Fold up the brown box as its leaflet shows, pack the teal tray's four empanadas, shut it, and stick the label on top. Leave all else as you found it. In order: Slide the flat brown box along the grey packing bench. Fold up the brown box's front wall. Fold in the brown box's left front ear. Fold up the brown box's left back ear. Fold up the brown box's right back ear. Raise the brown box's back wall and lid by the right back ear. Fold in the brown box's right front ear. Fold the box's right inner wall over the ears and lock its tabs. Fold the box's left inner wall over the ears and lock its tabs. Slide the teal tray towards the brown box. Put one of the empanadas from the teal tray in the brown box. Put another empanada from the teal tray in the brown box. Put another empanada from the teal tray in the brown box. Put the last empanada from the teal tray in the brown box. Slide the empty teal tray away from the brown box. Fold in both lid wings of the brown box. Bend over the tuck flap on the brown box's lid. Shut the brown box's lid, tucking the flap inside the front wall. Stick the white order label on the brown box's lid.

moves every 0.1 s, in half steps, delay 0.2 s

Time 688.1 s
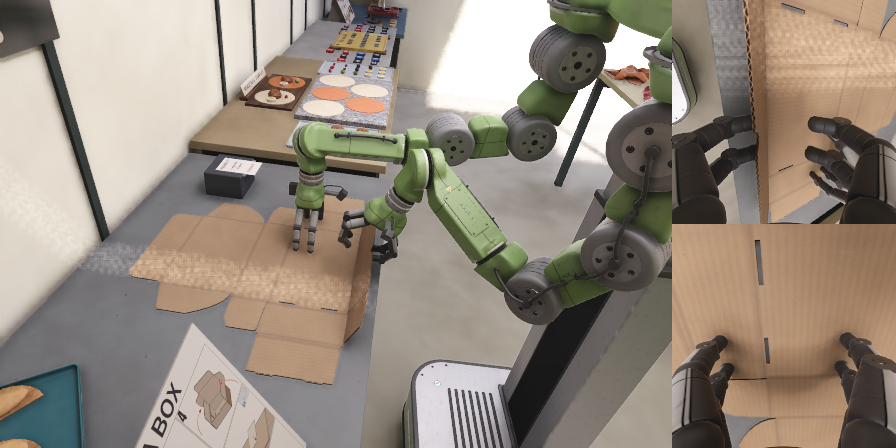C535 R491666484499600500486500401126t519429646i518571646m482570647r482429647e568598484 L521654451455589506412455513049t518531630i518466631m482466631r482531631e596628398

Rt500503502 L443528510498500485500
Ri500495502 L465520506
L485508502499498496500
Rt499503501
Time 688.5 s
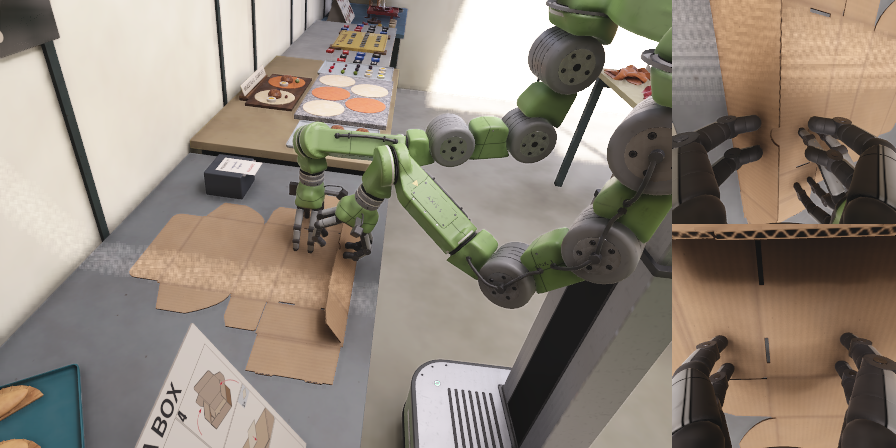C535 R491666484499600500486500401126t519429646i518571646m482571647r482430647e568598484 L507655453459591506410459513046t518531630i518469630m482469630r482531631e585626405

L500500500500500500500i500502500
Rm500498500 Li500501500m500502500
Ri500494502
Rr500500499 L504500499499500502500i500500501m500501501
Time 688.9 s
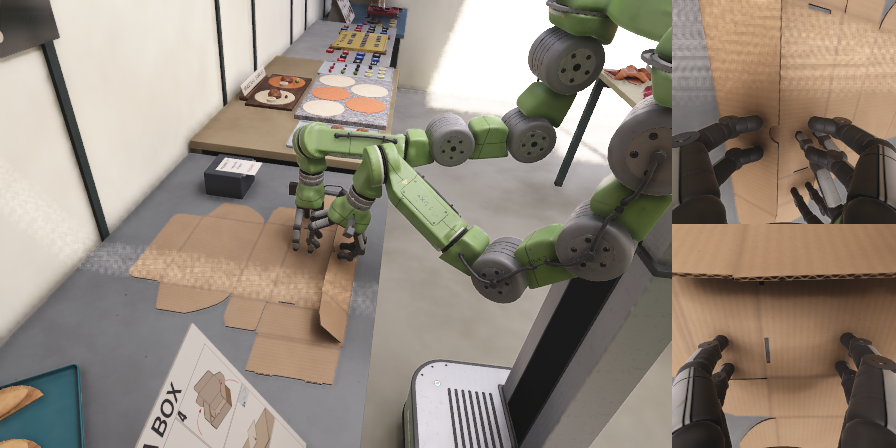C535 R491666484499600500486500401125t519430647i518571646m482571647r482430647e568598484 L504657454463593505408463513044t518531630i518471630m482471630r482531631e583625406

L528486496501500511500
L557470492504498516500i500499501m500500501
Rt499503500 L572452484503496505500
L567438479502490488500i500498500m500498501
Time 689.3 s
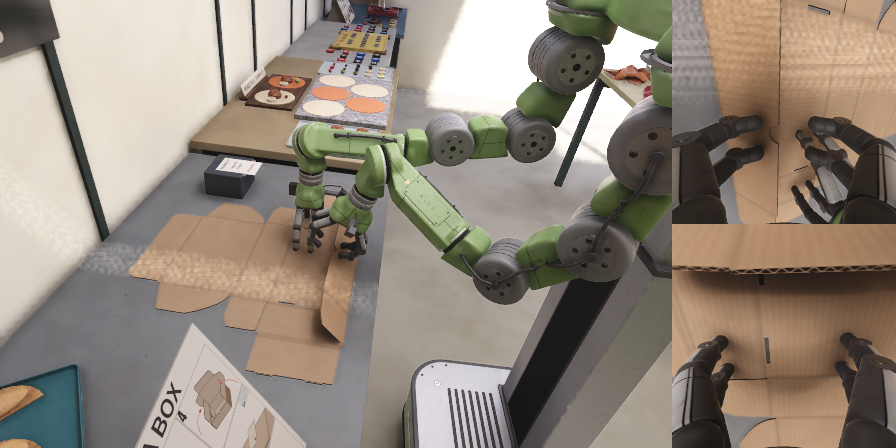C535 R491666484499600500486500401125t518430647i518571646m482570646r482430647e568598484 L504656454462592505409462513044t518531630i518471630m482471630r482531631e585626404

Rm500499501 L541436475503484478500m500499500
Rr500500501 L515446471504478474500
L493464460503472478500
L479482454505466485500
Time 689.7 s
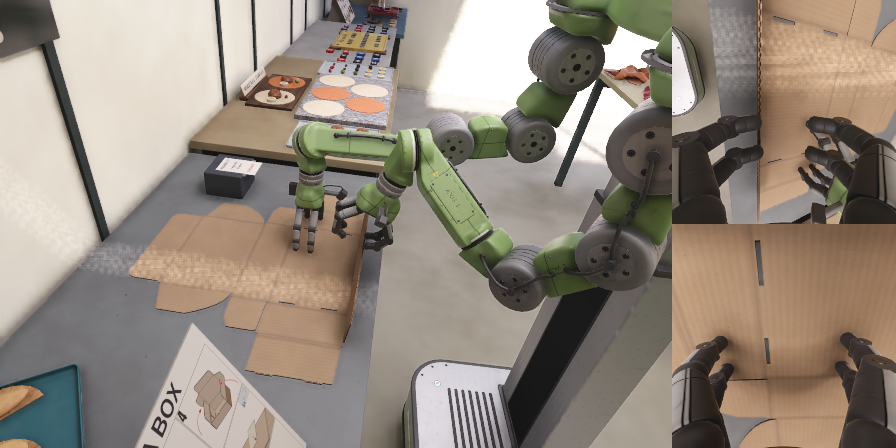C535 R491666484500600500485500401126t518429646i518571646m482570646r482430646e568598484 L518644450463593505407463506045t518531630i518470631m482470631r482531631e590625402

L471496451506464487500e481474492
Rt500503502i500493503e504516501 L466502454505464489500e481474492
L465504456505464489500
L468506455505464489500
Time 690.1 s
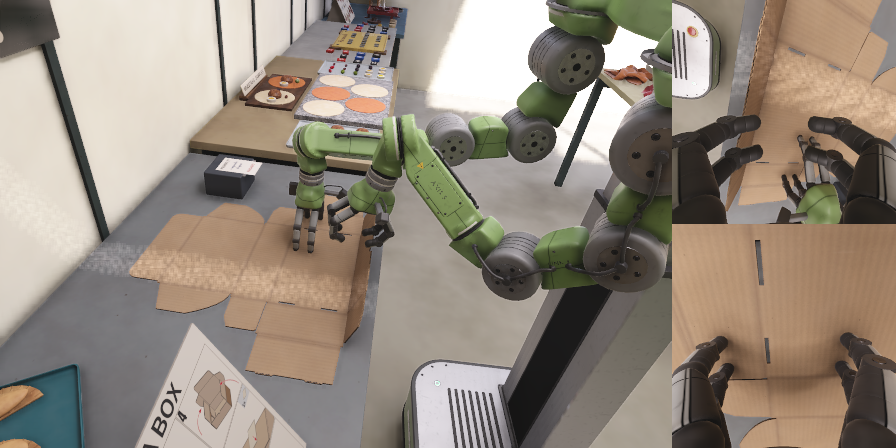C535 R491666484499600500485500401126t518429646i518571646m482571647r482429647e568597484 L515640441474597502405475484046t518531630i518469631m482470631r482531631e585618402

Ri500493502 L466502454505464489500
L466504454505464491500
L464504453505462491500
L462506455507462492500
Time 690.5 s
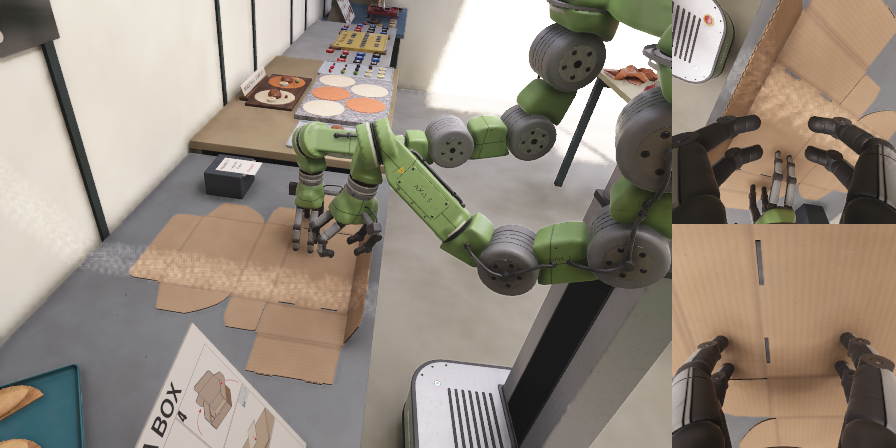C535 R491666484499600500486500401125t518430647i518571647m482570647r482429647e568599484 L508640431482598501410484459046t518531630i518469631m482470631r482531631e580614400

L458510458507464492500
L453516463505464491500
L445524468505464491500
L437532472504462493500
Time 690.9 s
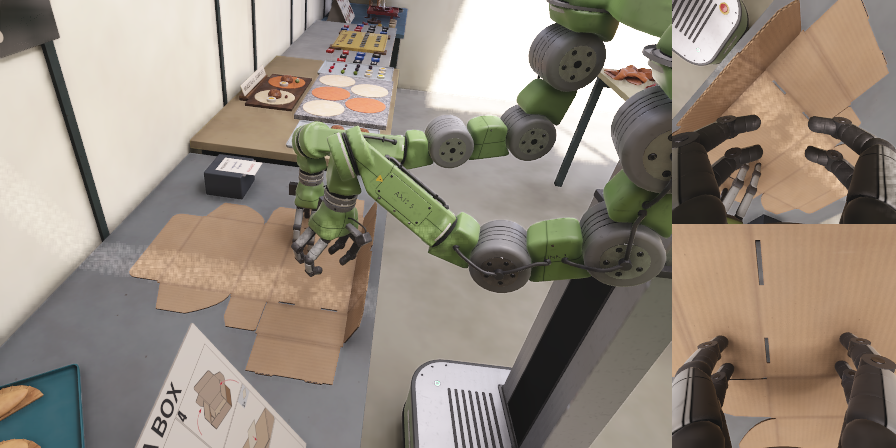C535 R491666484499600500486500401125t518429647i518571647m482570647r482429647e568599484 L501642423488599501422491438046t518531630i518469631m482470631r482531631e574610398

Rt500504500 L434536476504462495500
L432536477504464495500
L430538476504464495500
L430538475504462495500
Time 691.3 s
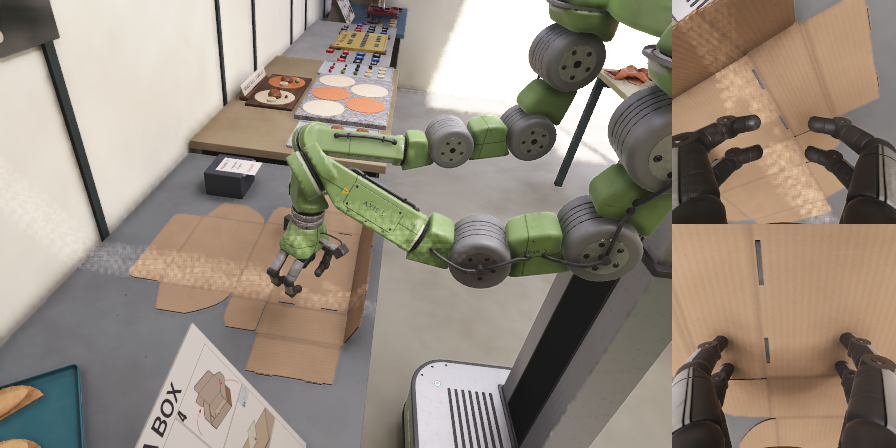C535 R491666484499600500486500401125t518429647i518571647m482570647r482429647e568599484 L490647416494600502440498420046t518531630i518469631m482470631r482531631e563607397

Rt501503501 L430538475504462495500
Ri500492502m500499500 L430538476506464495500
L436534478504466495500
Rt500503502r500501500 L447530482503472497500
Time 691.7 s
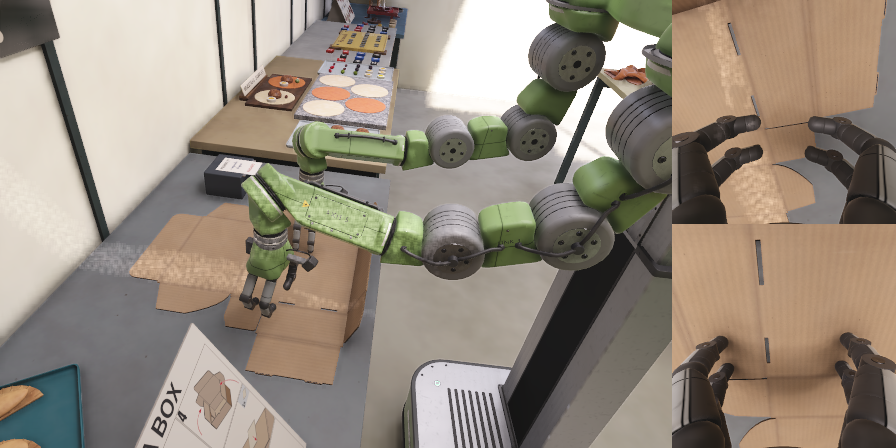C535 R491666484499600500486500401125t518430646i518571647m482570647r482429647e569599484 L476655411499600504464503407046t518531630i518469631m482470631r482531631e550602395

L468518488502482501500
hold
L499500504
hold
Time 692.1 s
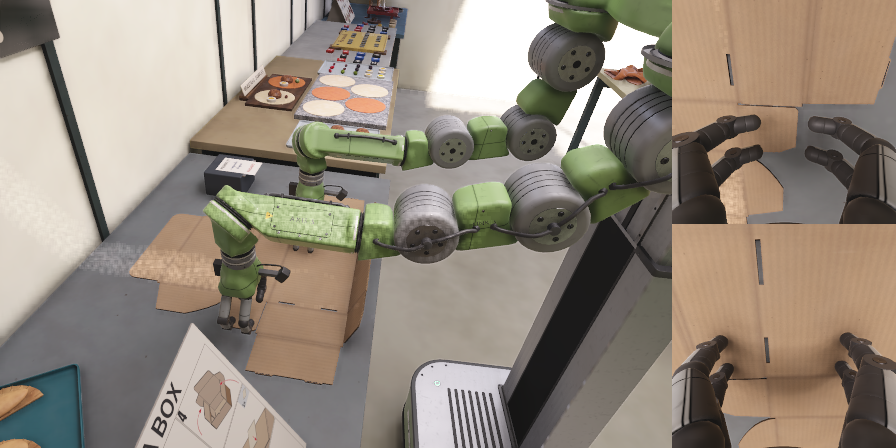C535 R491666484499600500486500401125t519430646i518571646m482570647r482429647e569599484 L464662406502600507485507401046t518531630i518469631m482470631r482531631e539593393

hold
hold
hold
hold
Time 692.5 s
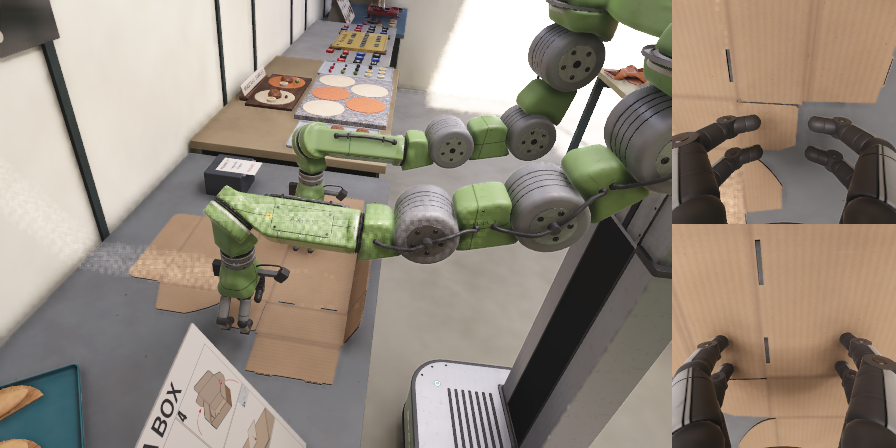C535 R491666484499600500486500401125t519430647i518571646m482570646r482429646e568599484 L463662407501600507486507401046t518531630i518469631m482470631r482531631e539593393

hold
Rm500500501
Rt500503501
Ri500492503
hold
L501508502
L499526504
Rm500500499 L497536503
Ri500493502 L495530503500502500500
Rt500502500 L498522501
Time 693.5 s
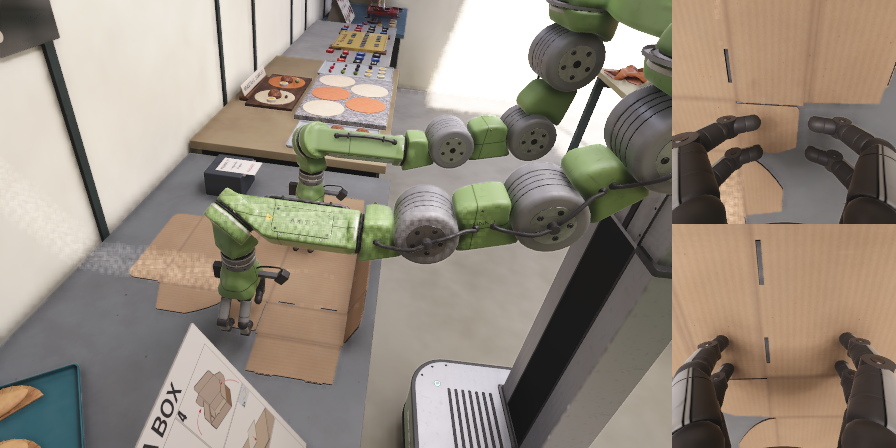C535 R491666484499600500486500401124t519430647i518570647m482570647r482429646e568599484 L463663407501600507486507401046t518531630i518469631m482470631r482531631e539593394

L498516501
L500510506
Rr500501501 L502504513
L504498516509500499500
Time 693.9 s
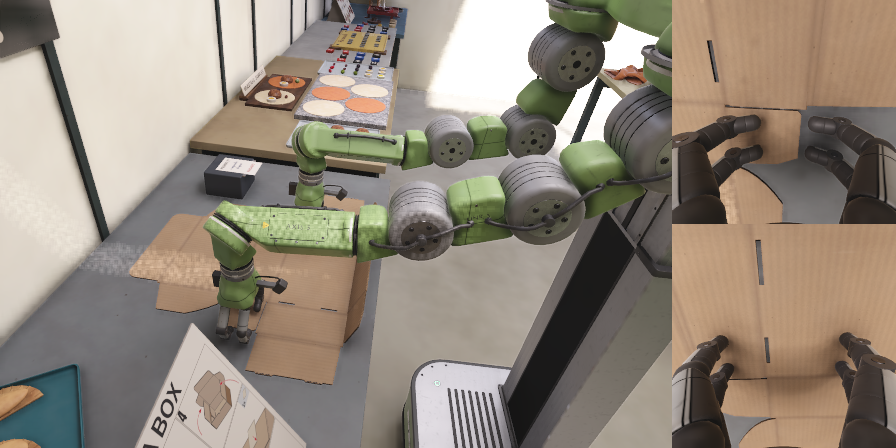C535 R491666484500600500486500401124t519430646i518570647m482571646r482429646e568599484 L462670407501600507485507401046t518531630i518469631m482470631r482531631e537592394

L503494511522500496500
Rt499502501 L501488502531500495500
L501486498535500494500t500499500r500499500
L502476501535500494500
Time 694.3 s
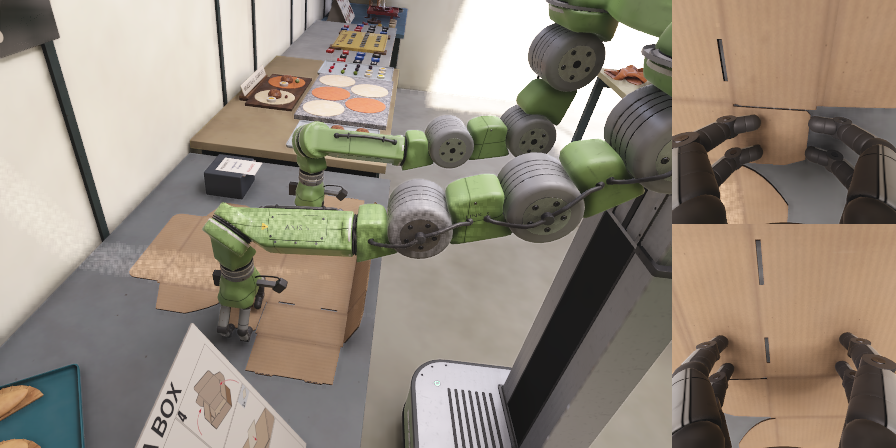C535 R491666484499600500486500401124t519430646i518570647m482571646r482429647e568599484 L462670409502599511485511402046t518531630i518469631m482469631r482531631e536591393

L501460502535500496500
Ri500494502r500502500 L503448509532500497500t500498500
L505442518528500496500
Rt500502501 L507444531525500495500t500497500
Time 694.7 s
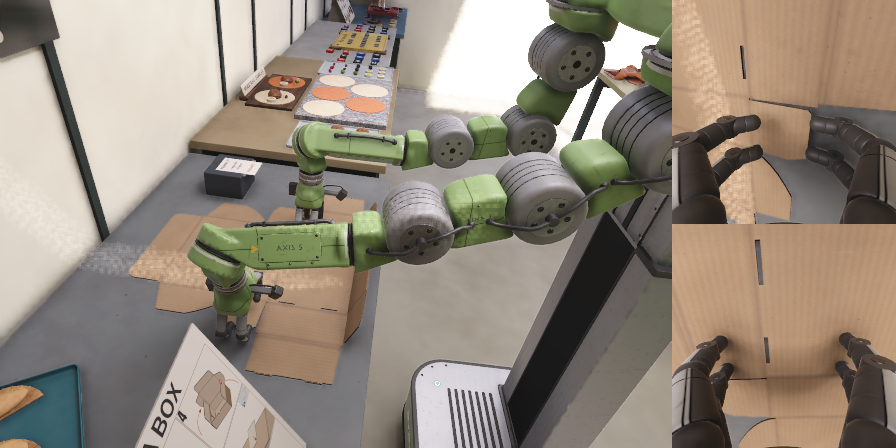C535 R491666484499600500486500401124t518429646i518570647m482570646r482429647e569599484 L462666410505594534486535407048t518533631i518469631m482469631r482532631e534588386

L507446538522500496500t500499500
L509456547516500496500
Rt500502501 L510468555509500499500t500501500
L510488562
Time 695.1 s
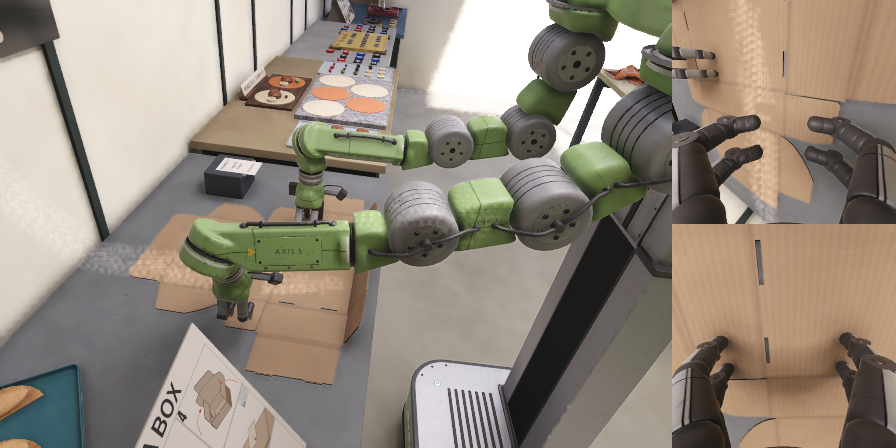C535 R491666484499600500486500401125t518430647i518570647m482570646r482430646e568599484 L463655414507585552488552416046t518530631i518469631m482469631r482531631e534586384

Rm500500501 L512510564
Ri500494502 L510524562496500499500
L511532560489500501500
Rr500501501 L509532559482500503500
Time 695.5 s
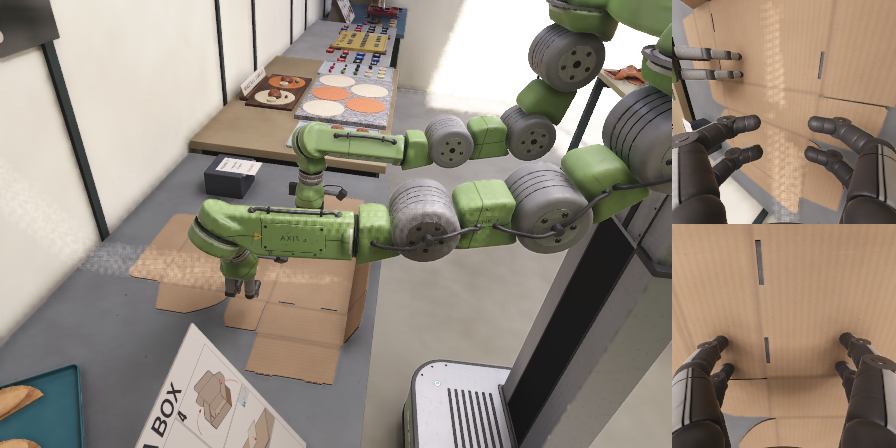C535 R491666484500600500486500401124t518430647i518570647m482571646r482430646e568599484 L465650427508582556488557419046t518531631i518469631m482469631r482531631e536588389

Rt500501501 L508534555475500505500
L507534546469500505500
L507536538465500504500
L505534531465500506500
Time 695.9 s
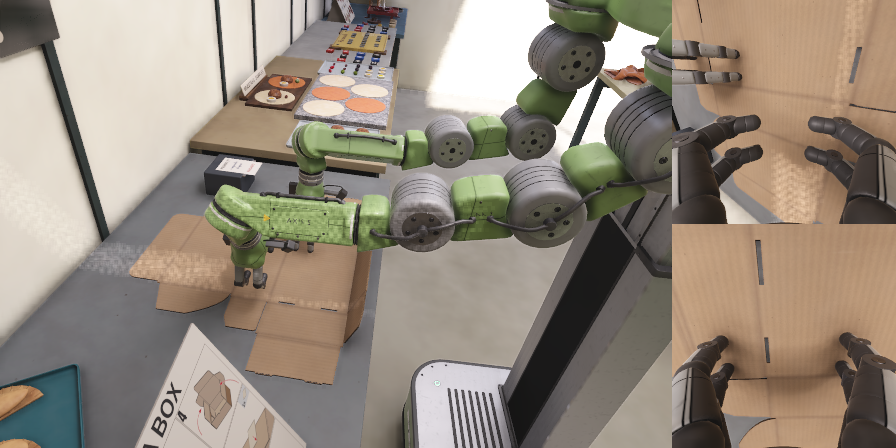C535 R491666484499600500486500401124t518430647i518570647m482571647r482430647e568599484 L467657438507588547487547413046t518531631i518469631m482469631r482531631e537589397

Ri500495502 L505536525465500506500
Rt500501500r500501500 L503528518471500506500
hold
Rm500499500 L501504502496500501500
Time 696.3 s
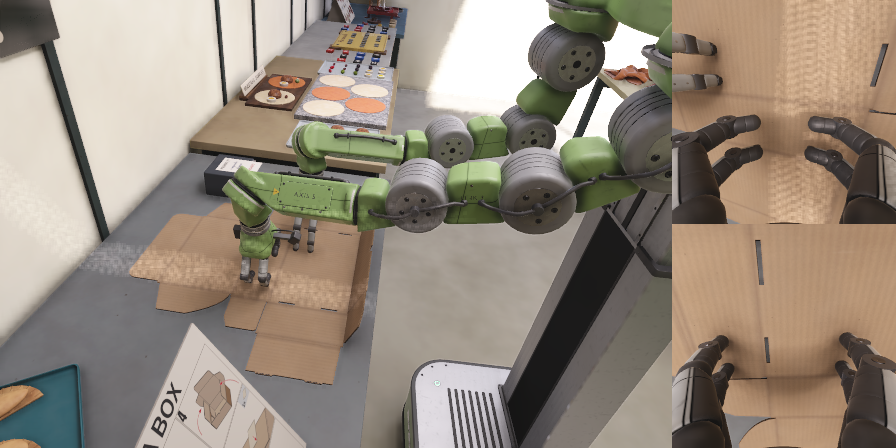C535 R491666484499600500486500401124t518430647i518570647m482571647r482430647e568599484 L468665444504597524486524404046t518531631i518469631m482469631r482531631e537587407

hold
hold
Rm500499500
hold
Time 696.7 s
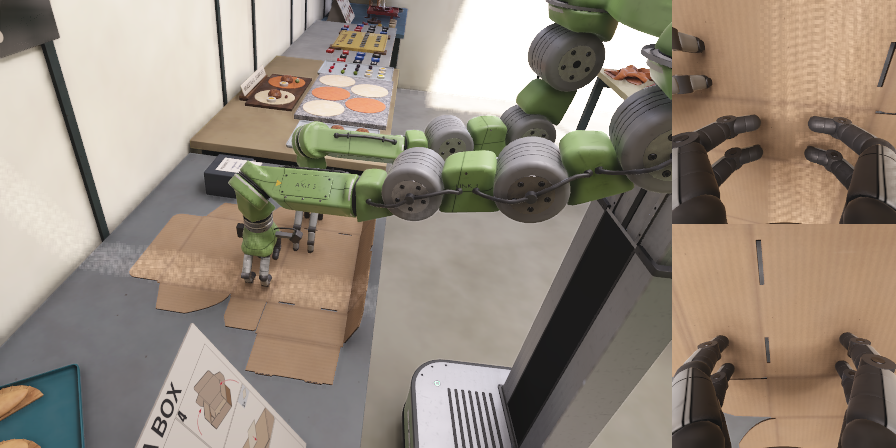C535 R491666484499600500486500401124t518430647i518570647m482571647r482430647e568599484 L468667445503598517485517403046t518531631i518469631m482469631r482531631e536585410

hold
Rm500499500 L501498498
Rt499500500
Rt499500500
Rt499500500
Rt500500499
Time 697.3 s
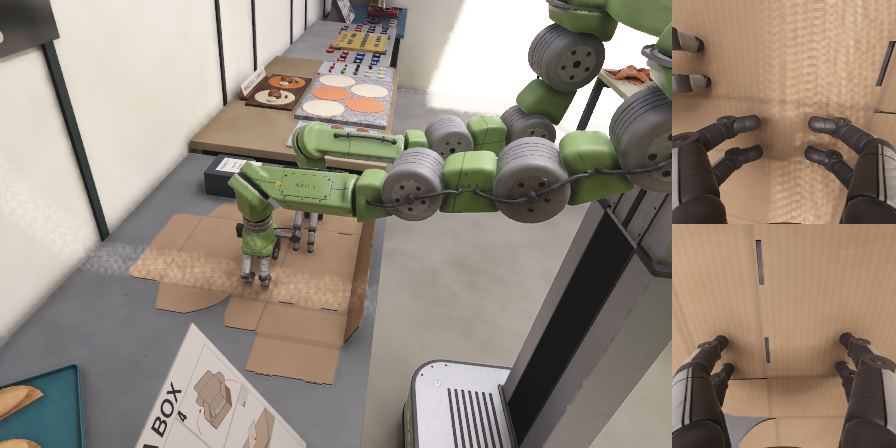C535 R491666484500600500486500401124t518430647i518570647m482571646r482430647e568599484 L468667445503598517485518403046t518531631i518469631m482469631r482531631e536585410

Rt501500500 L502494499
Rt501500500 L504468487506500500500
Rt500500501r500501500 L507436471511500497500t500499500i500502500m500501500r500499500
L511414457i500504499m500504499r500496499e523520465
L515404452500498500500t500495499i500510497m500510497r500490497
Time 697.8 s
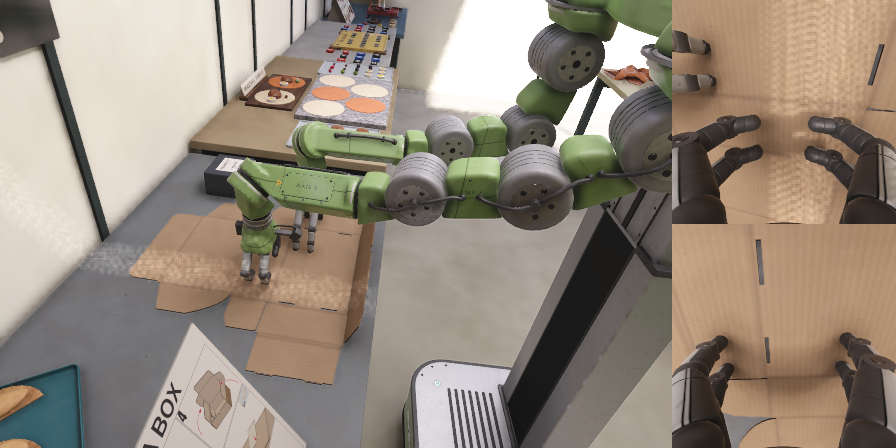C535 R491666484499600500486500401125t519430646i518571647m482571646r482430646e569599484 L468662443503598520486520403046t518531631i518469631m482469631r482531631e538587409

Rr500500501 L523418453492494500500t500497500i500502500m500502500r500498500
L529436452488486498500t500495499i500505499m500505499r500495499
L537462455487476496500t500499500i500498501m500497501r500502501
L543482455489466496500t500499500i500499501m500499501r500501501
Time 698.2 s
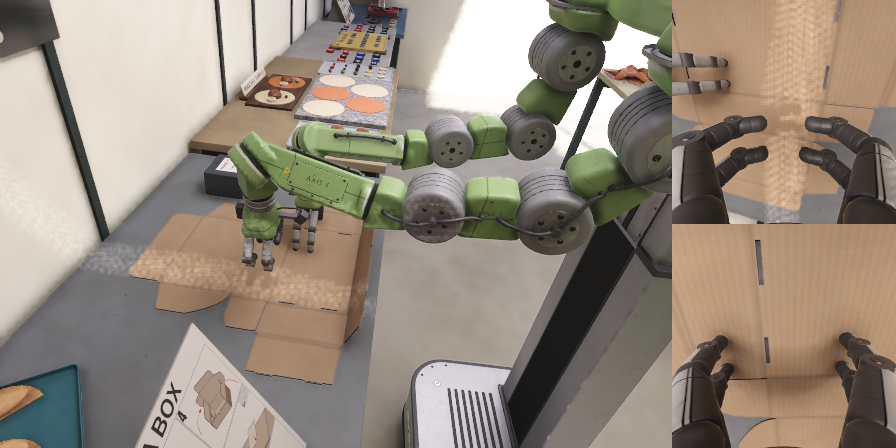C535 R491666484500600500486500401125t518429647i518570647m482570646r482429646e568599484 L470646435502598520487520403036t518528630i518475629m482476629r482524629e544590403

Rr500501500 L548496458491462495500m500498501
Ri500496501 L548500460493462496500i500500501m500501500r500500501
L545502462493462496500t500499500m500501500
L543502461491462495500
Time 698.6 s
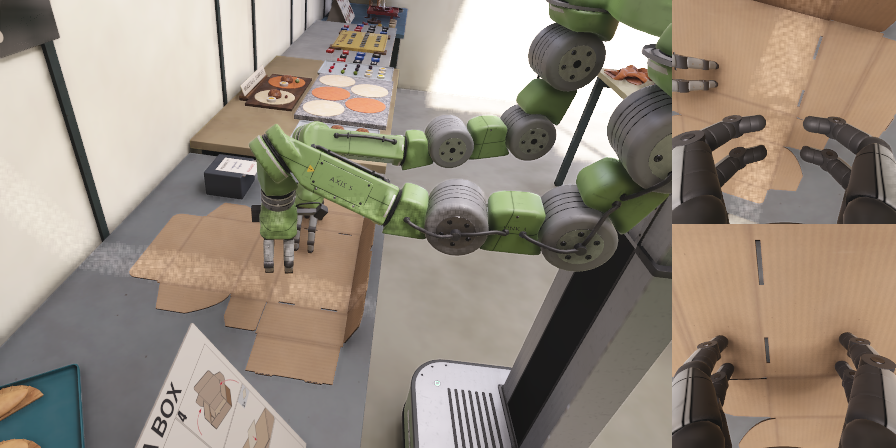C535 R491666484499600500486500401125t518429647i518570647m482570646r482429647e568599484 L480641424499599513512513402036t518526631i518474631m482474631r482526631e552593399

L543500461491462495500t500497500i500504499m500504499r500496499
Rm500500501r500501500 L545500462491462495500t500498500i500502500m500501500r500498500
L545500462493462496500t500498499i500505498m500504498r500495498
Rt500501500 L543502463493462496500t500499500i500501500m500500501r500499500
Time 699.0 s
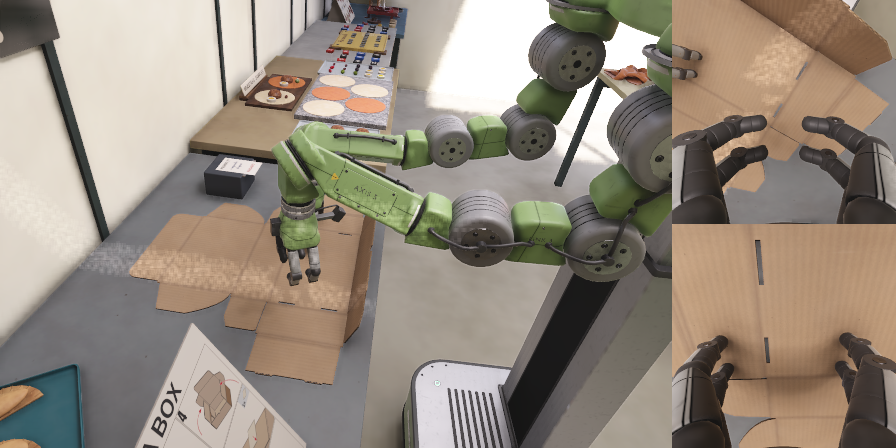C535 R491666484500600500486500401125t518429647i518570646m482570646r482429647e568599484 L489641416499600507538507408032t518524630i518476631m482476630r482524631e562595396

L540502464490462497500t500499499i500504499m500504499r500496499
Rm500499500 L539504468492462498500t500500501i500499501m500499501r500501501
L538504472495462496500
L540506472499462498500
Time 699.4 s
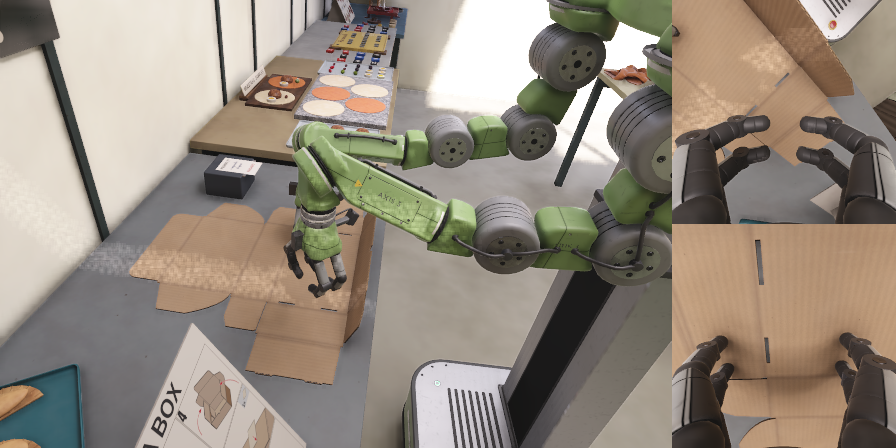C535 R491666484499600500486500401125t518429646i518570646m482571647r482430646e568599484 L497641408499600501562502421028t518523630i518479630m482478630r482521630e571596393

L539508476499462498500
Ri500496502 L539510476501462498500
L536510480500462500500e535510490
L536510480500462500500e534518492
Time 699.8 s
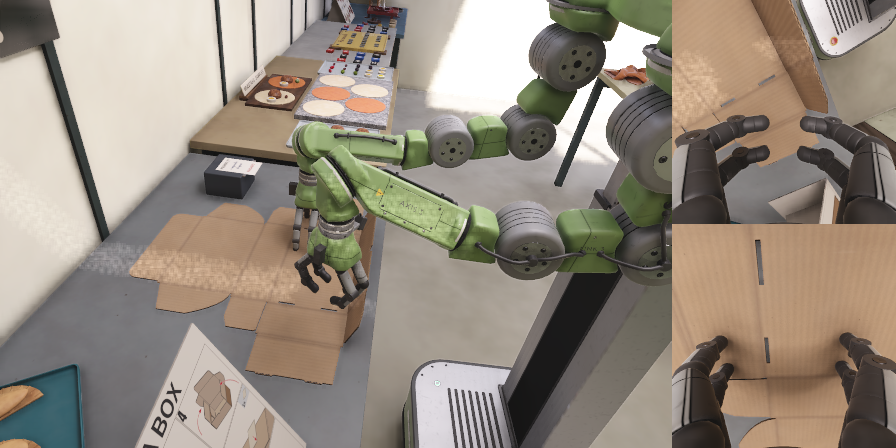C535 R491666484499600500486500401125t518429646i518570646m482571647r482429646e568599484 L506643402500600500581500441030t518523631i518478631m482477630r482522631e579596391

Re504512499 L536510480498462499500e531522493
Re504506499 L536510480499462498500e531518493
L535510481501462498500
L532510483501464498500
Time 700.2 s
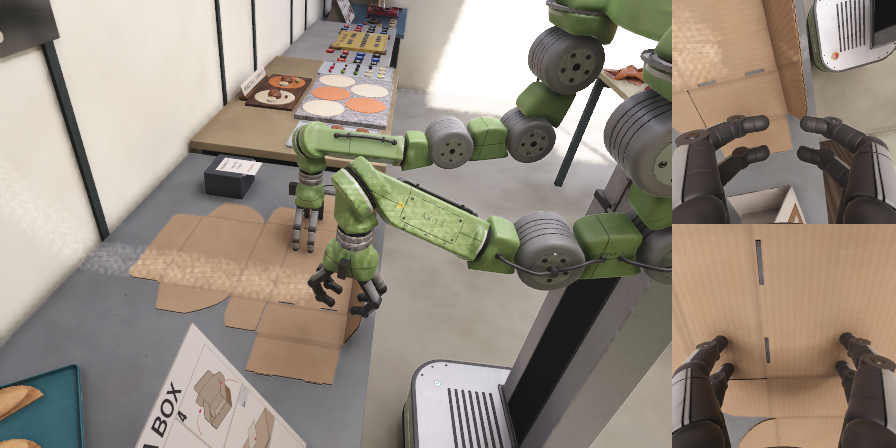C535 R491666484499600500486500401125t518430646i518570647m482571647r482430646e568599484 L513645398500600500594500465030t518523631i518478631m482477630r482522631e586600389

L522506488500476500500
hold
hold
hold
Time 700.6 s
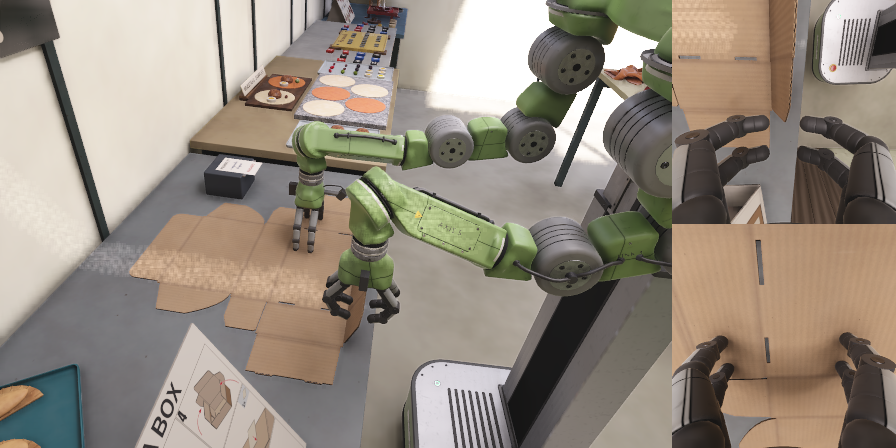C535 R491666484499600500486500401125t518430646i518570647m482571647r482430646e568599484 L518646395500600501599500486030t518523631i518478631m482477630r482522631e593601387

Ri500496501
hold
L499500502
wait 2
Rr500501501
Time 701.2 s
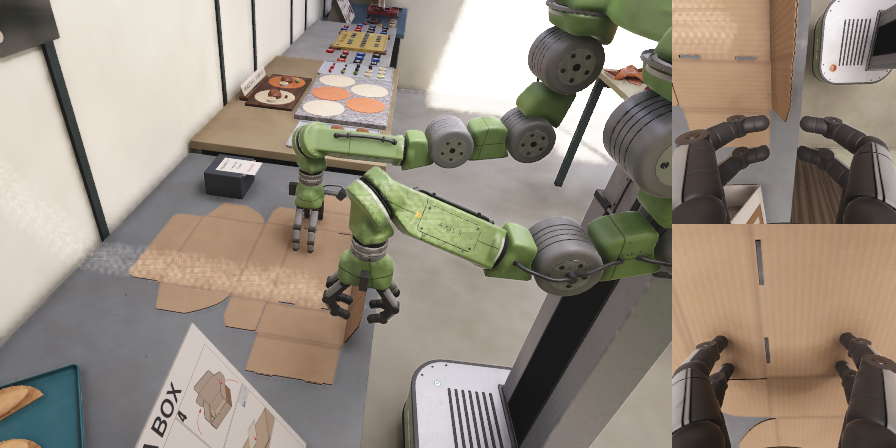C535 R491666484499600500486500401125t518429646i518570646m482571647r482429646e568599484 L518646395500600500599500485030t518523631i518478631m482477630r482522631e593601387

hold
Rm500498500 L499506502
L499532502
Rt499501501 L499560504
L497572503
L489564503
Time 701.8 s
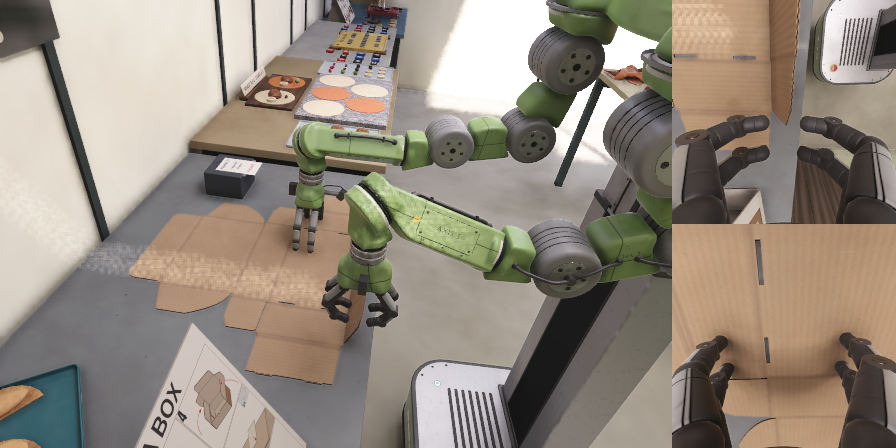C535 R491666484499600500486500401125t518429646i518570646m482570646r482429647e568599484 L518651395500600500599500485030t518523631i518477631m482477630r482522631e593602387

Rm500500501 L469540505
L449516509
Ri500497502r500501500 L437500514
L438498519
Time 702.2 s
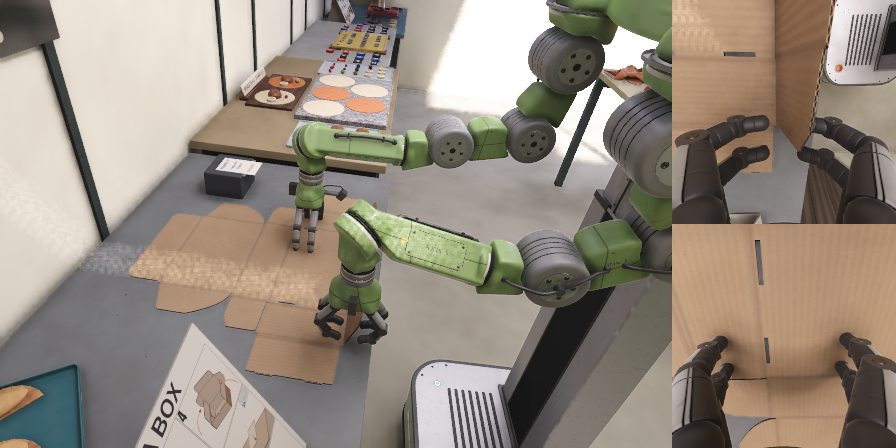C535 R491666484499600500486500401125t518429647i518570646m482570646r482429647e568599484 L515661395500600500599500485030t518523631i518477631m482477630r482522631e591607388

Rt500501500 L441498528
L446498540t500499499
Rm500499500 L455498551
L464498556
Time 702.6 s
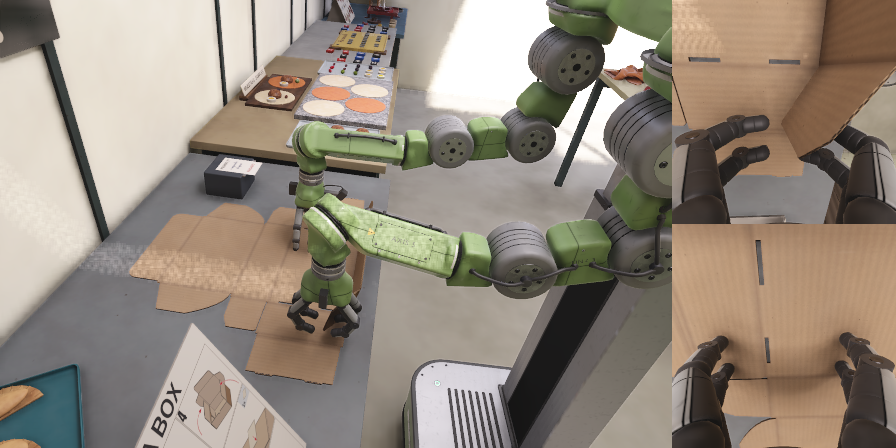C535 R491666484499600500486500401125t518430647i518571647m482570647r482430647e568599484 L501662400501600500599500485030t518524631i518477631m482477630r482522631e578606389

L473500561
L483500564
Ri500496501 L502500563t500499500
L521500561
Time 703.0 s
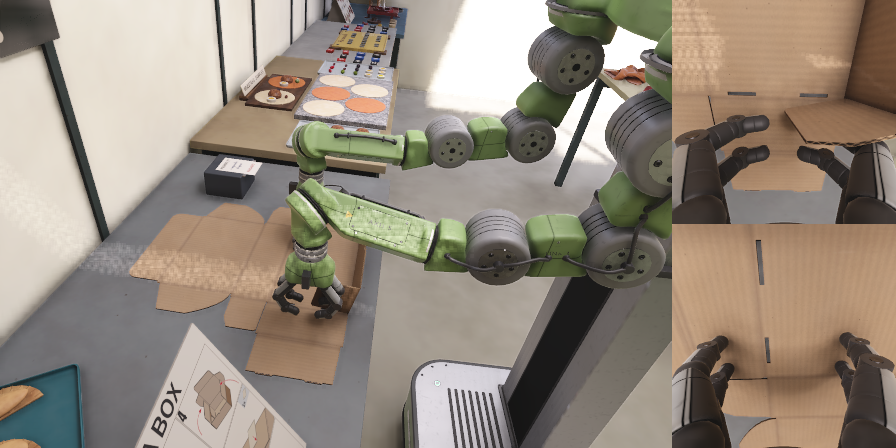C535 R491666484499600500486500401125t518430647i518571647m482570647r482430647e568599484 L495661410500600500599500485030t518523630i518477631m482477630r482522631e570603394

L541498550
L552500541
Ri500496501 L556500530
L552500520
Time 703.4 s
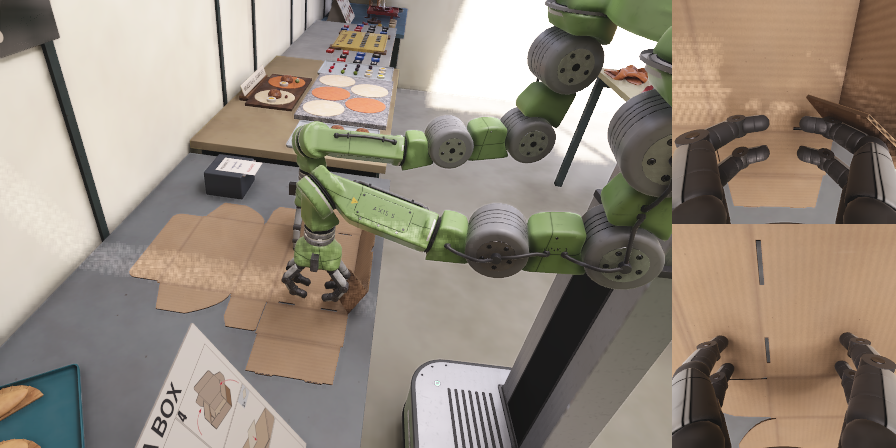C535 R491666484499600500486500401125t518430647i518571647m482570647r482430647e568599484 L498661422500600500599500485029t518522630i518477631m482477630r482523631e571602398

L533500510
L513500504
Lt500501500
Rm500500499
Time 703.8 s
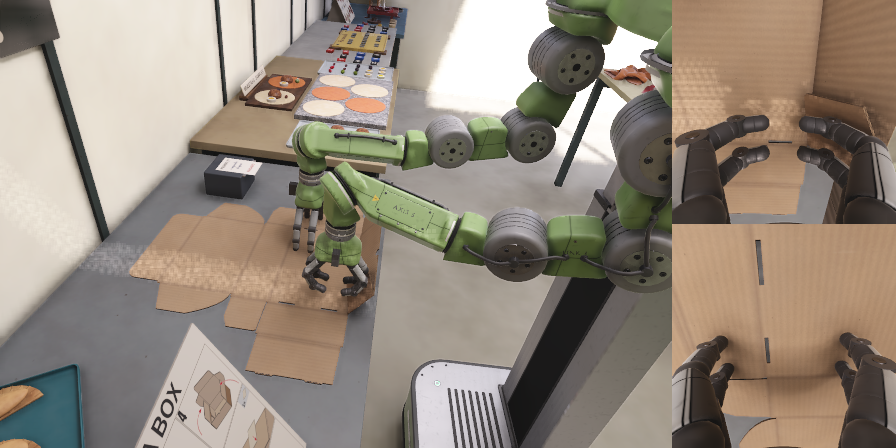C535 R491666484499600500486500401125t518430646i518571646m482570647r482430647e568599484 L508661426499600500599501485029t518522630i518477631m482477630r482523631e579604397

L494500500
L471490498t500501501
L447474494t500501501
Rm500500501 L446444498
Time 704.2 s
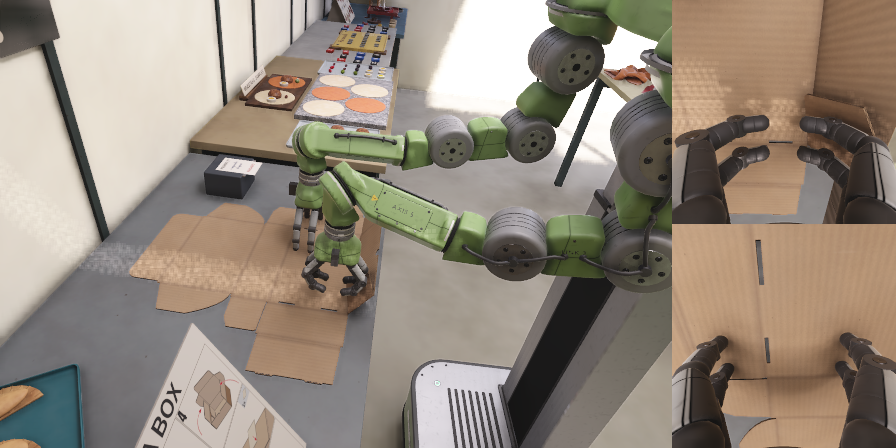C535 R491666484499600500486500401125t518430646i518571646m482570646r482430647e568599484 L507661426500600500599500485029t518523630i518477631m482477630r482523631e579603397

L465420504
L506420514
L544440522
Rt500500501 L578472526
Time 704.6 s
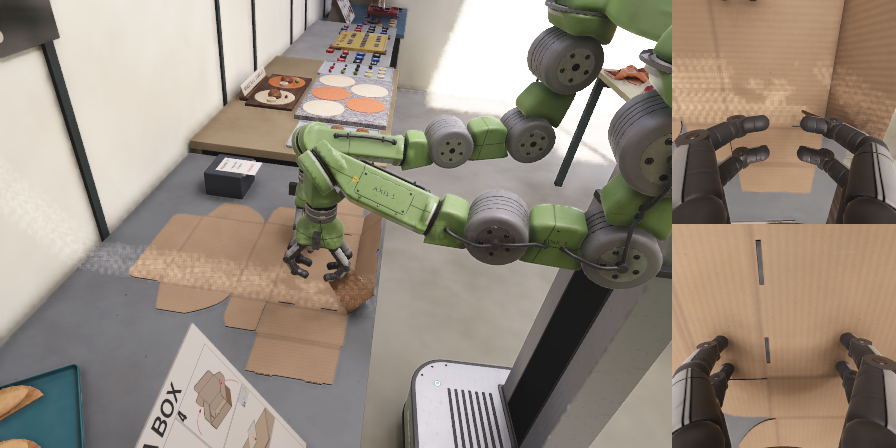C535 R491666484500600500486500401125t518430646i518571646m482571646r482429647e568599484 L498651426500600500599500485030t518523631i518477631m482477630r482523631e570597399

L596494527
Ri500496502 L606508528
L602514529
L582538527
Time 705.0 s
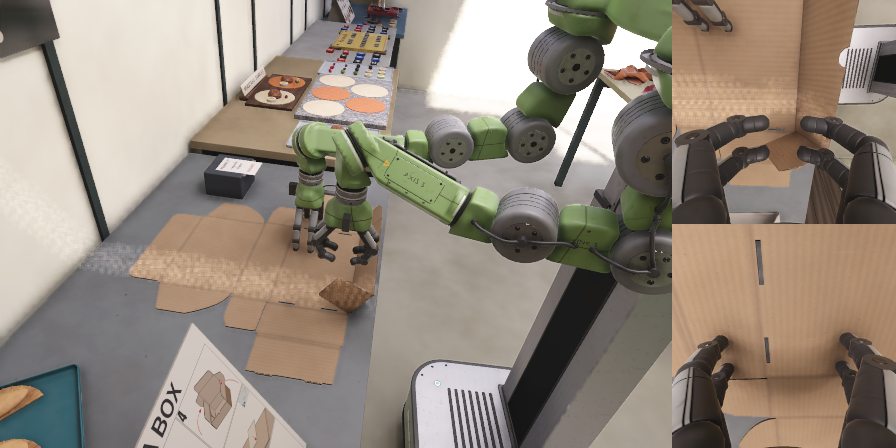C535 R491666484499600500486500401125t518429647i518570646m482571647r482430647e568599484 L511643430499600500599501485030t518523631i518477631m482477630r482523631e581594398

L553564527
L499568523
L454546519
Rt500500499 L443500514
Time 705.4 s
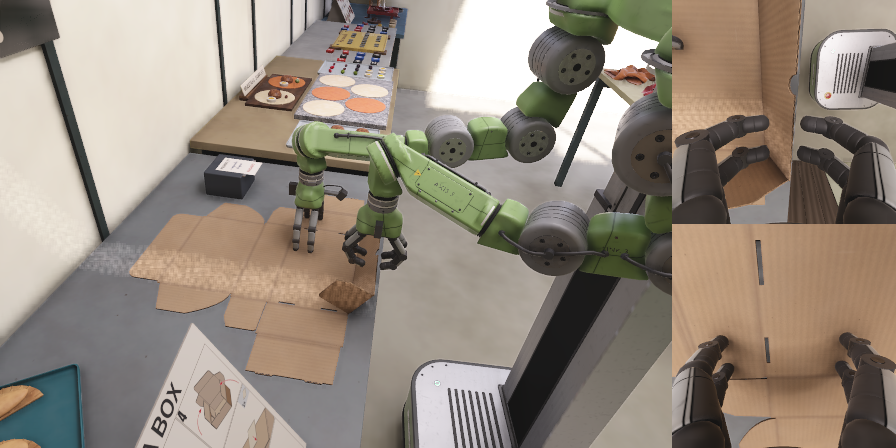C535 R491666484499600500486500401125t518430647i518570647m482571647r482430647e568599484 L528652436499600500599501485030t518523631i518477631m482477630r482523631e593598395

L457470512t500497500
Rt501503500r500501500 L477456506t500496499i500504498m500504498r500497499
L499448502t500496498i500506498m500506498r500496498
Rt501503501m500499500 L509462499t500499500i500499500m500500501r500500501
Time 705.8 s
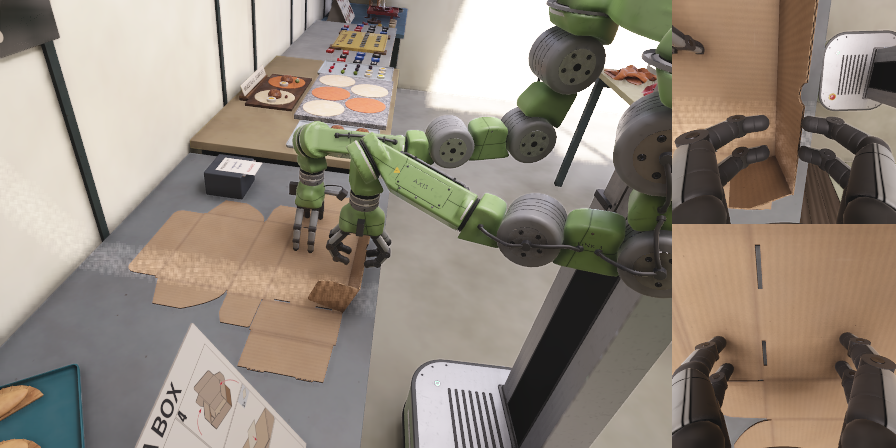C535 R491666484499600500485500401126t518428646i518571647m482571647r482429646e568599484 L520652438500600500599500485031t518525631i518477631m482477630r482524630e585598400

Lm500497501r500501501
Rt500504501
Rr500502501
hold
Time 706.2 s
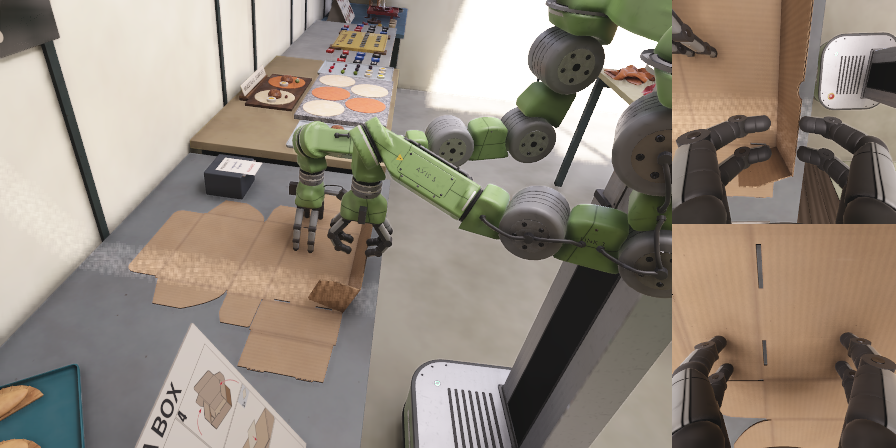C535 R491666484499600500486500401126t519428646i518571647m482571646r482429646e568599484 L520645439500600500599500485027t518522630i518479630m482479630r482522630e585594400

Rt500505502
Ri500495501
Rm500499501 L501500498
Rr500502501
Rt500505502
Ri500494502
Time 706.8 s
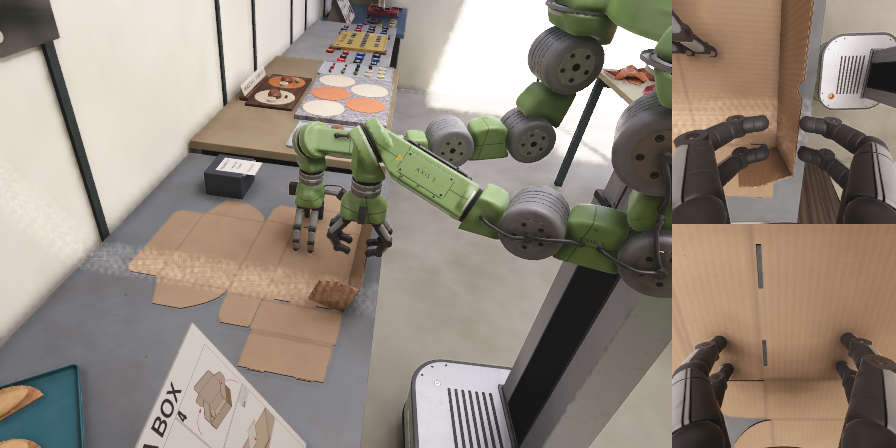C535 R491666484499600500486500401126t518428646i518571646m482571646r482429646e568599484 L519645439500600500599500485029t518522631i518477630m482477630r482523630e585594400

Rt500506502r500502501
L492496498500508500500t500506500i500495500m500495500r500505500
Rr500502501e502506499 L476490495500522500500t500508500i500492500m500492500r500508500e477506508
Rm500498500e502504499 L463484491500534500500e467508511
L459482490500538500500t500504500
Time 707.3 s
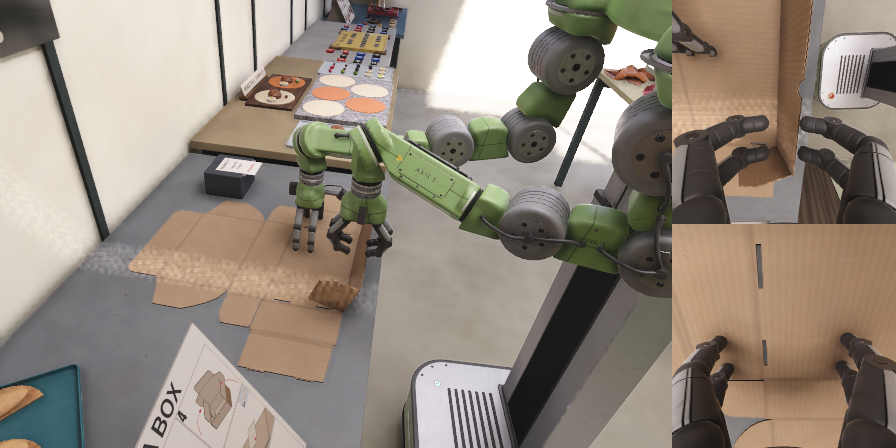C535 R491666484499600500486500401126t518429646i518571646m482571647r482429647e568599484 L519644438500600500599500484031t518523631i518476630m482476630r482524630e585594400

L457480489500540500500
Rt500507502i500494503m500498501 L457482489500540500500
L456484487500540500500
Rr500503501 L455488484500538500500
